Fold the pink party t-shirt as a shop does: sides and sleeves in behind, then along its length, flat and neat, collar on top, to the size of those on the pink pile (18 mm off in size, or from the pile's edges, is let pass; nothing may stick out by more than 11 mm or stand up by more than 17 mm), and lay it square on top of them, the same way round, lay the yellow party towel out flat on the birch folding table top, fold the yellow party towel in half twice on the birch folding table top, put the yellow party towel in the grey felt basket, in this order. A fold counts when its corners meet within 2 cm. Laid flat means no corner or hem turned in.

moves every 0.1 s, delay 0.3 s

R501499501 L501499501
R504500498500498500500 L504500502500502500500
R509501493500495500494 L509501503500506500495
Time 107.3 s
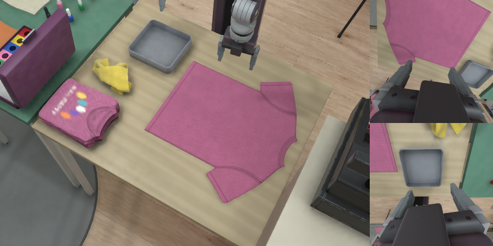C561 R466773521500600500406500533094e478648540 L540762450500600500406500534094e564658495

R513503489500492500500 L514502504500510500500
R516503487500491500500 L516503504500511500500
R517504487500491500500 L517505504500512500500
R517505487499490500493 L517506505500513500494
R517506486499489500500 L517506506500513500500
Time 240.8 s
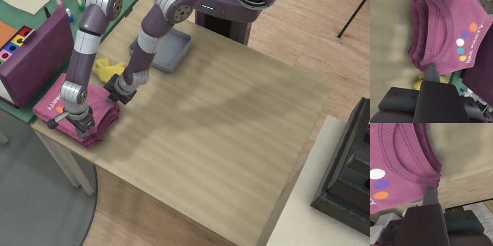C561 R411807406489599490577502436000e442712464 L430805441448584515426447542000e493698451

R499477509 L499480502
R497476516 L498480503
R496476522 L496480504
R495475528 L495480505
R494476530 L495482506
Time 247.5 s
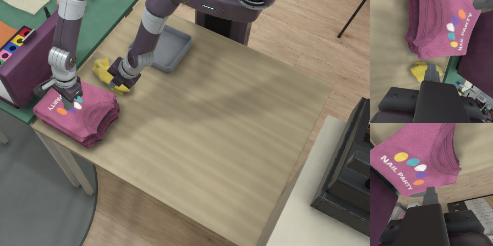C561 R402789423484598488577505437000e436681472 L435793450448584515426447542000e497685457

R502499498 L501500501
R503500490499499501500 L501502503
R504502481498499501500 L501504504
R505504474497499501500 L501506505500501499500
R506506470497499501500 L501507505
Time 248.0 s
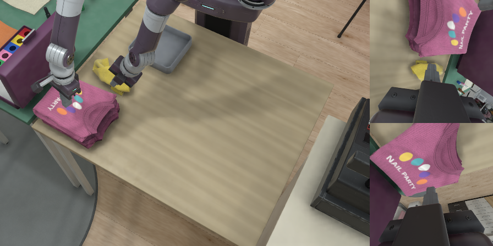C561 R401788424484598489577505436000e435680472 L436793451448584515426447542000e497684458

R506507469496499501500 L501507506
R506508470495499501500 L501508506501500500500e494505500
R506509472495499501500e503517495 L501508506e494507499
R505510474495498502500 L501509505501501500500
R504512478495498502500 L500509504
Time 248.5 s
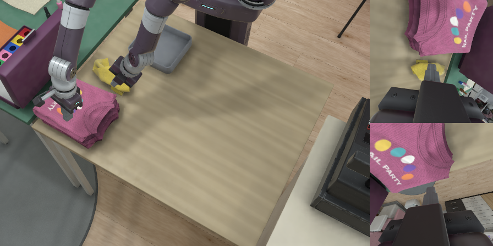C561 R403791411483597484578503438000e438690468 L436797453449585516426448542000e496687459

R503513483495499502500e505531500 L501510503
R502513489496499501500 L501509502500500500500
R501513495497499501500 L501508502
R500513498 L500507501
R501516500 L501508500
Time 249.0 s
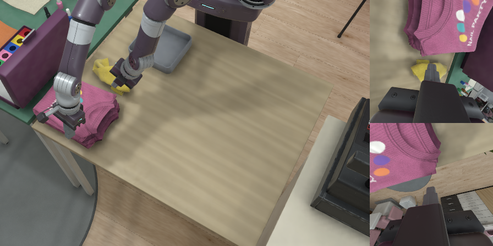C561 R405798398481595477579501439000e440703464 L435802455450585518426447542000e494692459

R501516500 L501508500
R501515500 L501507500
R501514500 L501506500500500500500
R501511500 L501505499
R501506501
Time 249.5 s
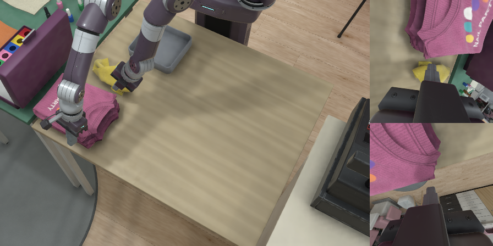C561 R405806397481595474580500440000e441713465 L435807455450585518426447542000e493696459

hold
hold
hold
hold
hold
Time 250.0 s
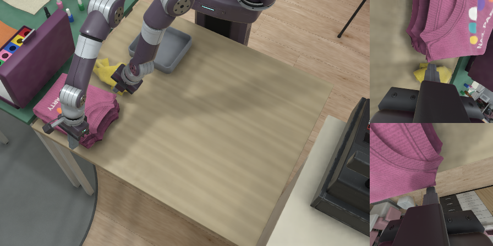C561 R405811396481595474580500440000e441721466 L435809455450585518426448542000e493699458

R501498502
hold
R502498502
R502498502
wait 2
R502499503 L500499499
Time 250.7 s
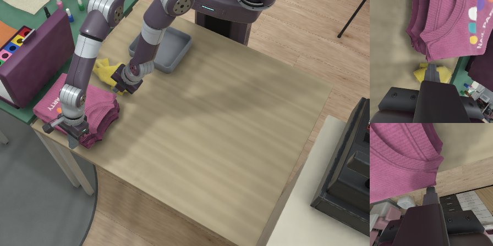C561 R405811397481595474580500440000e441720466 L435809455450585518426448542000e493699458

R503499504 L499499497
R503498504 L498499496
R503498504 L498499496
R503498505 L499500496
R503499505 L499499496
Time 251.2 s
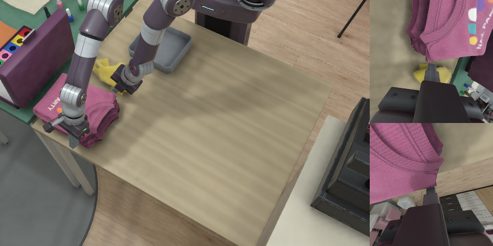C561 R405811397481595474580500440000e441718466 L435809454450585518426448542000e493699458

R503499504 L499499496
R503498504 L498499496
R503498504 L498499496
R503499505 L499499496
R503499504 L498498496
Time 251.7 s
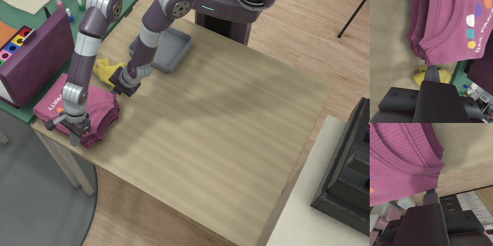C561 R406811399481595474580500440000e441715465 L433809452450585518426448542000e492699456

R503499504 L499499496
R502499503 L499499497
hold
R501499501
hold
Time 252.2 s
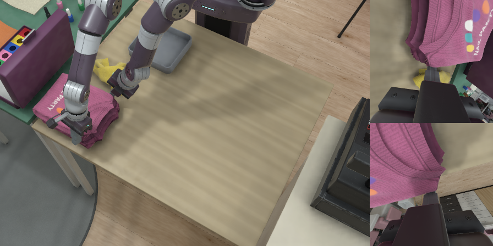C561 R407811401481595474580499440000e441712465 L432809449450585518426448542000e492700455

hold
R500498498 L502499503
R499498496 L503499505
R498496495 L504498507
R498495496 L505496507
R498491498 L506494508
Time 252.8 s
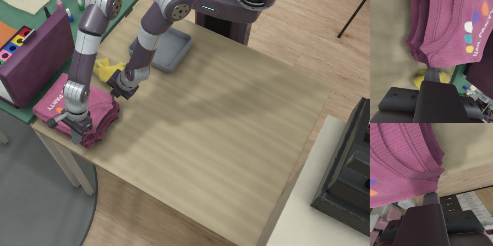C561 R407811400481595474580500440000e441712465 L432809449450585518426448542000e492700455

R499489502501500500500 L506492509
R498481506 L505486510
R497475510502501500500 L505481510
R496471513502501500500 L506478508
R495472516503501500500 L505477505501500500500
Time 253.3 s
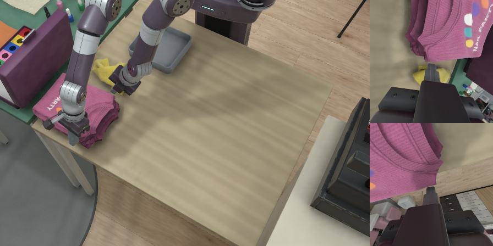C561 R405808398481595474580500440000e441713465 L434807453450585518426448542000e493697457

R494476520504501500500 L504478500500500500500
R492480523504501500500 L503479494
R491482528505502501500 L502480488499500499500
R490484532505502501500 L501480484498499499500
R490486534505502501500 L501481481
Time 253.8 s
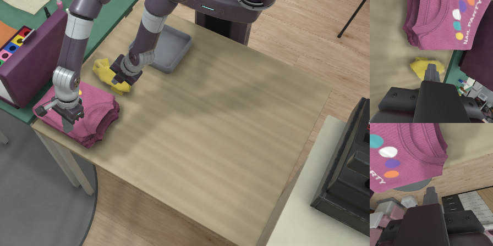C561 R402795405481596478579502439000e439696467 L436796456450585517426447542000e495686460

R490488535504501501500 L501482480
R491489533504501501500 L501485480499500499500
R492492529504501501500 L500487481
R495495518 L500491487
R499498507
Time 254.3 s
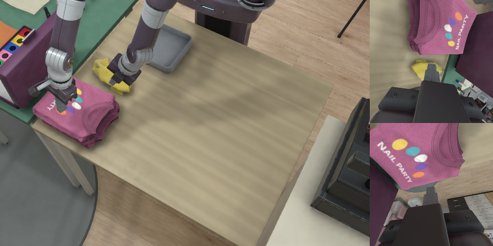C561 R397787421479597485577507437000e435682472 L436786447450585515425449542000e497678456

hold
hold
hold
hold
hold
R501499500
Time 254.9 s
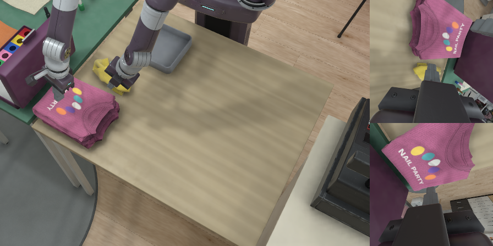C561 R394786428478597489577510437000e434678475 L436783442451586514425450543000e497675453

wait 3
B498503500
B494512500
B487525501
B480537501
B475546501
B472552501
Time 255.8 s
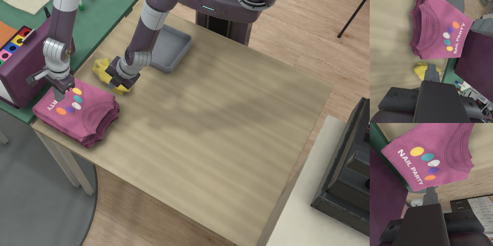C561 R395786428478597489577510437000e436678475 L437783442451586514424450543000e499675453

B471554501
B472553501
L499500501499500500500 B475547501
B479539501
L499500501 B486527501
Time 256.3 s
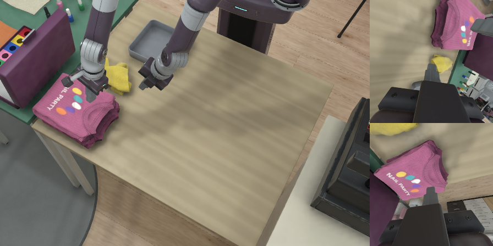C561 R424785427478597489577510437000e463678474 L466783440451586514425450542000e527675452

B493514501
hold
hold
hold
hold
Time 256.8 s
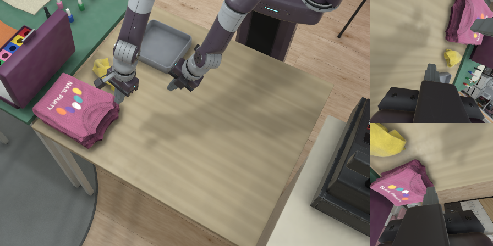C561 R445785426477597489577511437000e483678473 L487783439450586513425450542000e546676452

hold
hold
hold
hold
hold
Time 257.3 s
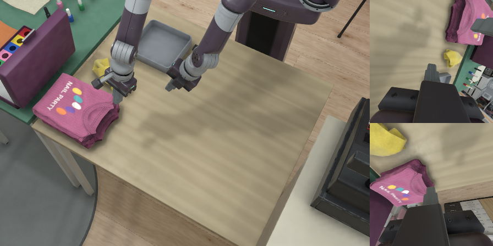C561 R444785426478597488577510437000e483678473 L485783440451586513424450543000e547675452

hold
R503498508497503500500
R504499515495507499514
R503499519493509498508
R503499521492510498500
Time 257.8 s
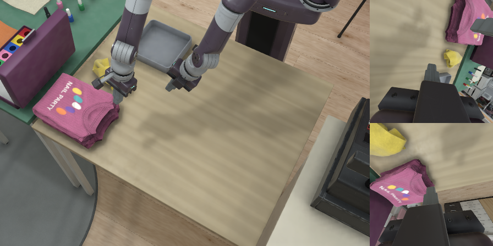C561 R443786426478597489577510437000e483678473 L485783440451586513424450542000e546675452

R503500523492511498500
R504501524491512498507
R503501526490512498500
R504501527490513497504
R504501528490513497500
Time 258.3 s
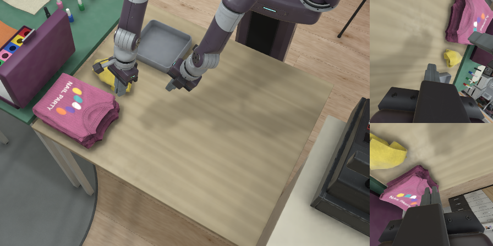C561 R445786435478596480567499425006e481672479 L485783440451586513424450542000e546675452

R503502528489514497505
R503503529489514497500
R503503530489514497504
R504504530489515497500
R503504530489515498500
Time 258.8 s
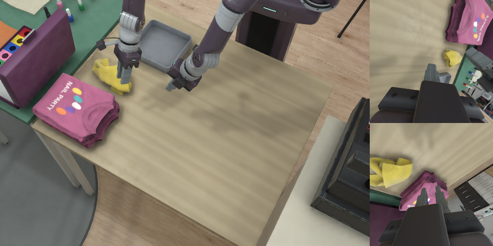C561 R446787449477592467547481414022e477667486 L485783440451586513424450542000e546675452

R503505530489514498500
R503506529489514498507
R503509528488513498500
R502512527488512499500
R502516526489511499500
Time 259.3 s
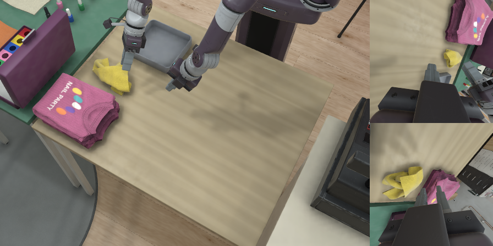C561 R447789464471585456522461411026e471670495 L485783440451586513424450542000e546675452

R501518525490511499500
R501519523490510499500
R501519521491510499507
R502518519492509499500
R502515516493507499500
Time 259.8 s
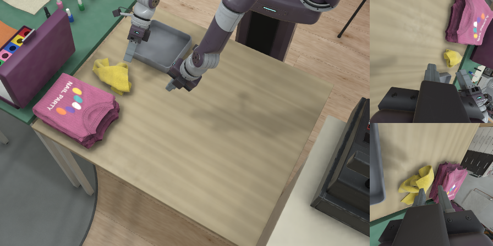C561 R447796478464576446501442418033e462682506 L485783440451586513424450542000e546676452

R501508510495505500500
hold
R502499501
hold
hold
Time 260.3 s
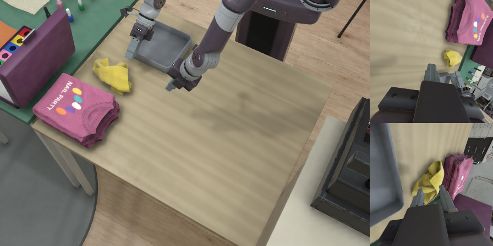C561 R448804487457569441488432428040e457696516 L485783440451586513424450543000e547676452

hold
R501501500498503499500
R501504498494506498500
R501506496492509497500
R500507495491511496500
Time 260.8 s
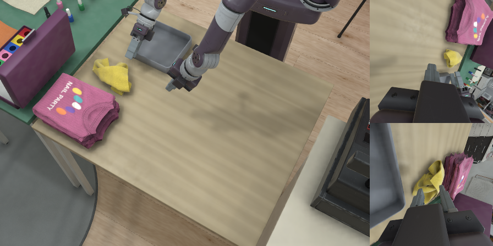C561 R448804487457569442488431428040e457696516 L485783440451586513424450542000e546676452

R499507493490512495500
R497507490489512496500e501519487 Le499500500
R495507488489511496500
R494508486491510497500
R488506481493506499500
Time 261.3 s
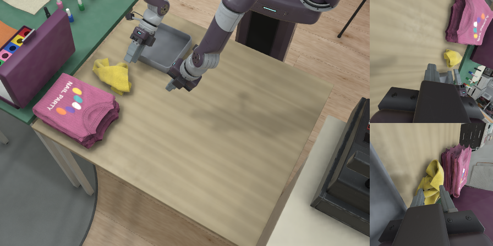C561 R447808484451563440471423443040e458703514 L485783440451586513424450542000e546676452

R484504478496503502500
R488502485
R497500495500500501500
hold
hold
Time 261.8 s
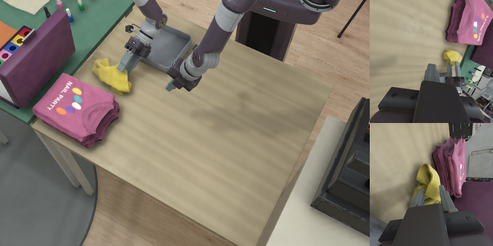C561 R441812475445556438463417458040e460711505 L485783440451586513424450543000e546675452

R501496500499500501500
R500494499498500502493
R500493498497500502500
R499492498497500502500
R499491498497500503500
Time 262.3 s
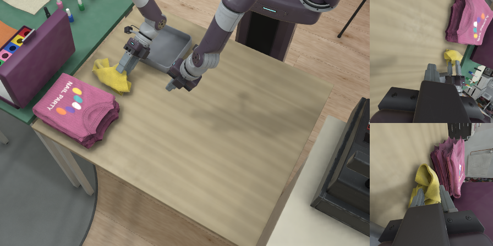C561 R440811474444555438464417458040e461711504 L485783440451586513424450543000e546675452

R500491498497500503493
R500492498497500503500
R500494498497500502500
R501496499
hold
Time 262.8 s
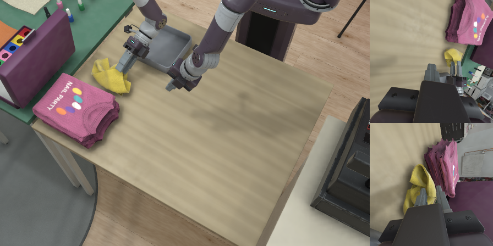C561 R439808473442549435467413463026e461711505 L485783440451586513424450542000e546675452

hold
hold
R496503496
R491508492500500500474
R494507494
R499504499
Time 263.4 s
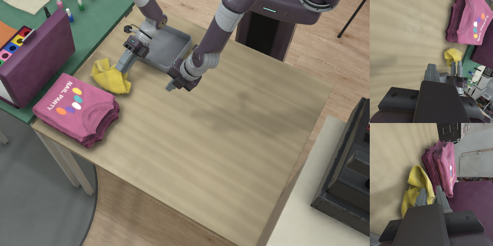C561 R439806472442547434468412465026e461711505 L485783440451586513424450543000e546675452

R502501502
hold
hold
R501499500
hold
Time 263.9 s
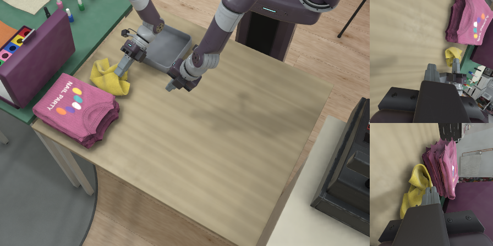C561 R437810470442547434468412465002e461713504 L485783440451586513424450543000e546675452

hold
hold
hold
hold
hold
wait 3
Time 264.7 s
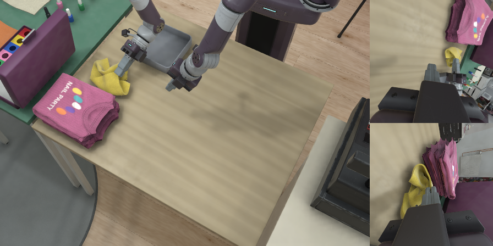C561 R437810470442547434468412465002e461714504 L485783440451586513424450542000e546675452

R502494502 L509499500496501496500
R503490503 L516500499493502492500
R503487504501500500500 L520499498491502491500
R503487504 L522500498490503490500
R503485504 L523500498489503489500
R503485503501500499500 L523500498489504489500
R503486503 L521499498489504491500
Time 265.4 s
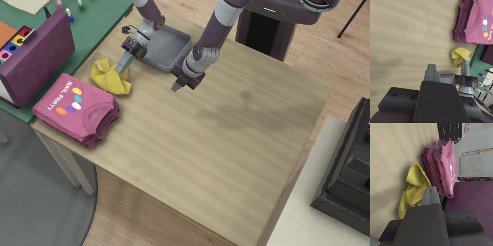C561 R437806472442548435468412464002e461710504 L491783439460592506421463549000e546672453

R503487503 L518499499491503494500
R503488503 L517500499491503495500
R504486502500499500500 L521500498491504493500
R505482502501499499500 L524500498489506491500e496495508
R505479503501500499500 L526499498487507490500
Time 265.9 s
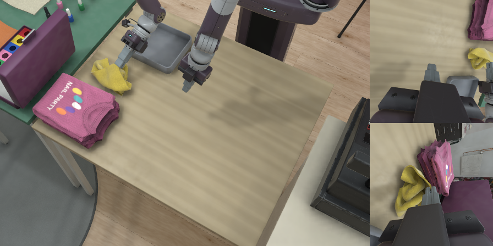C561 R439799473442550435467413463002e460703505 L501783438474596491420484558000e542665456

R506478503501500499500 L529501499487508490500
R505474501501500500500 L526497497487509493500
R505474501 L525498497487510495500
R506473500501499499500 L523498497488510497500
R506472499501498499500 L523498498489511498540
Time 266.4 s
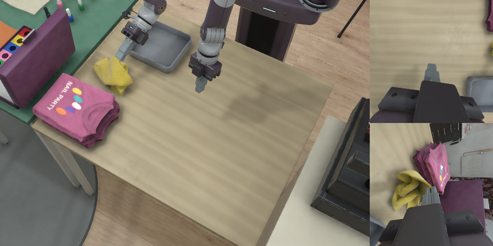C561 R440790474443552436466414461002e461693506 L512783436486595474428508568000e540662459

R507470497501497499500 L522498498490511500540
R510468497501496499500 L521498499490512501540
R512465496501496499500 L519498499491512503514
R513463495501496499500 L518498499492513505500
R514463495501496499500e517460503 L517498499494513507500
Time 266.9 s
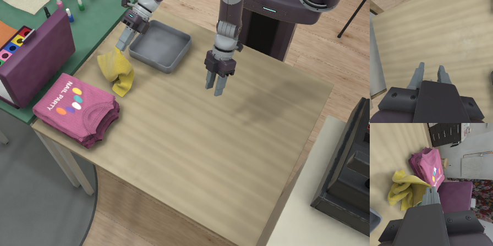C561 R443775474446554435466416458002e464677507 L524782435482589458442525578046e539662462

R515463495501496499500 L516498500495512508500
R516464494501496499500 L514498501496512510500
R517466493501496499500 L513498501497512511500
R518467493501495499500 L512497502498511512500
R519469493501495499500 L511498502499510513500
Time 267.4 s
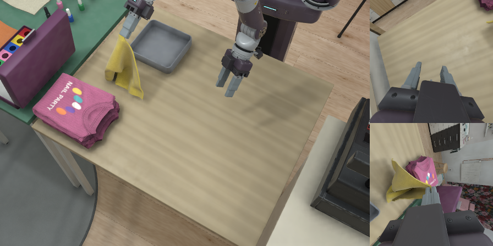C561 R449757472451556433467417454002e474656508 L532782435463581454458530586050e540667455

R519471492501496499500e535472511 L509498502500510514500
R519473491501496499500e537476512 L508497501501510515500
R520475488501496500500e535479511 L507497501502509516500
R521476485501496500500e518489505 L507496501503508516500e573500502
R521477483500497499500e509490498 L505497501503507515500e584489536
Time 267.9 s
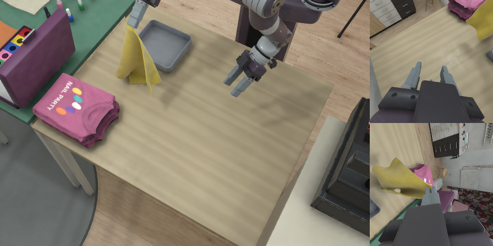C561 R458741468457559431469419450002e490639513 L537781436438569462469524592050e549679438

R521478482500497499500 L506495504503508516500
R522479482500497500500 L508496506504508517500
R524481480500496500500 L508498504505506515500
R522483478501496499500 L503497500505505513500
R520485477501497499500 L500498499504504512500
